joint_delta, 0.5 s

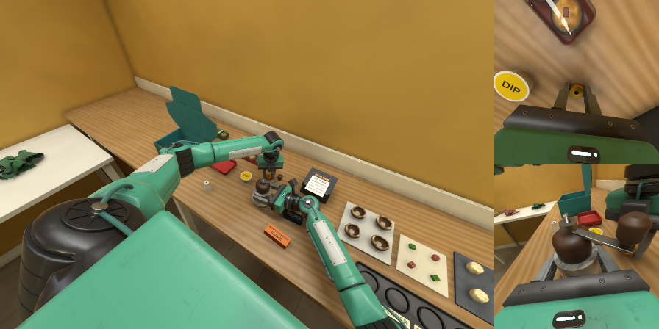R joints 33 -7 -52 64 -90 44 -75, 544 289 58, -2 97 -25, 100 2 0, 73. L joints 54 40 -65 75 -117 84 69, 666 326 18, 1 1 -100, 63 -78 0, 29. Torso joints 775. Base. Head 37 44. Camera 123 52 689, 57 42 -70, 60 -80 0

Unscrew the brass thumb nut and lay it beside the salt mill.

R500501500503500500499492 L499500500500500499501490 B500500500
